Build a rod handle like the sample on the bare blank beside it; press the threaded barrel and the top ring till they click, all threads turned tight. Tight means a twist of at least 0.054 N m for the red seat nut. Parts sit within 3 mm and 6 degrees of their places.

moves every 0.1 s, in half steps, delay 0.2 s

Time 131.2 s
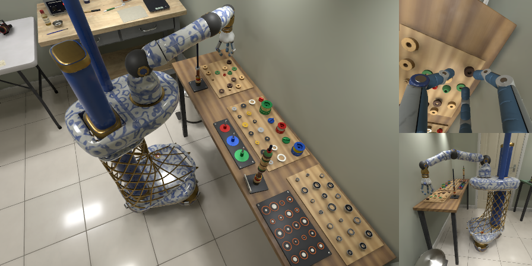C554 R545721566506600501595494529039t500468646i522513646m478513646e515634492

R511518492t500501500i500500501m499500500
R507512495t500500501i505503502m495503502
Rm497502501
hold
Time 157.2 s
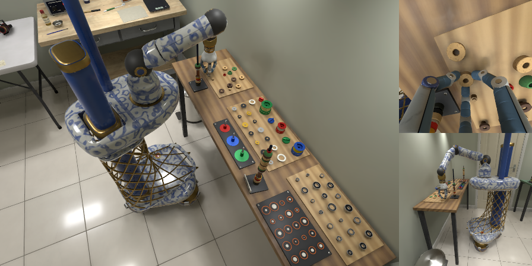C554 R518736540500600500591500458026t500480648i519511649m481511649e519623476

R500498500
R500486500e501498494
R500472500
R499454497
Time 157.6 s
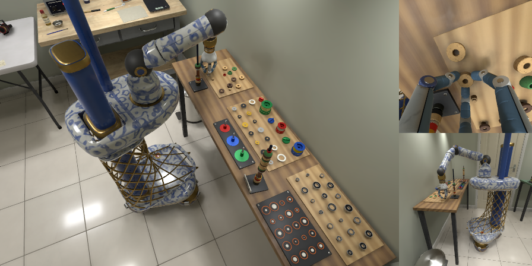C554 R518736540500600500591500458025t500479646i518510646m482510646e519623476

R497442496
R493426492e489454474
R491414486e485448465
R489404483e480442460
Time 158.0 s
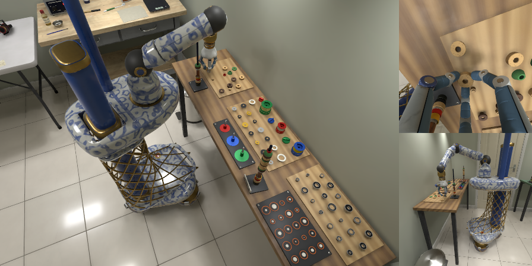C554 R517727540500600500591500458025t500479646i518510646m482510646e518618473

R489398478e475438457
R490396477e472440454
R491396475e468444454
R491396475e465446455
